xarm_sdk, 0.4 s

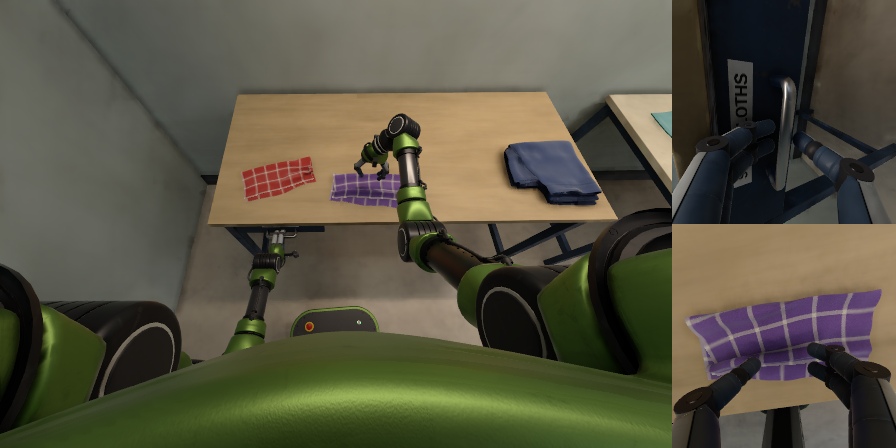R 641 -179 908, 0 0 -100, -14 -99 1, 50, tips 0 -34 145, 12 33 147, -12 33 146. L 487 192 729, 88 -6 -47, -47 3 -88, 19, tips 0 18 145, 12 -18 147, -12 -17 147. Base. Camera 94 -5 1661, 42 -3 -91, -8 -100 0
right.set_servo_cartesian([641.4, -179.0, 907.8, 179.7, 0.1, -8.1])
right.set_gripper_position(335)
right.move_thumb(0.0, -33.8, 145.0)
right.move_index(11.5, 32.9, 146.7)
right.move_middle(-11.5, 33.0, 146.5)
left.set_servo_cartesian([487.2, 191.9, 729.3, -117.9, -0.1, -93.7])
left.set_gripper_position(127)
left.move_thumb(0.0, 18.4, 145.5)
left.move_index(11.5, -18.1, 146.5)
left.move_middle(-11.5, -17.0, 146.9)
base.move(0.0, 0.0, 0.0)

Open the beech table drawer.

right.set_servo_cartesian([641.3, -178.9, 907.9, 179.7, 0.1, -8.1])
right.move_thumb(0.0, -34.0, 145.1)
right.move_index(11.5, 33.0, 146.6)
right.move_middle(-11.5, 33.1, 146.4)
left.set_servo_cartesian([487.1, 191.9, 729.2, -117.9, -0.1, -93.7])
left.set_gripper_position(20)
left.move_thumb(0.0, 10.3, 145.5)
left.move_index(11.5, -9.9, 146.6)
left.move_middle(-11.5, -7.5, 147.0)
base.move(-0.1, 0.0, 0.0)
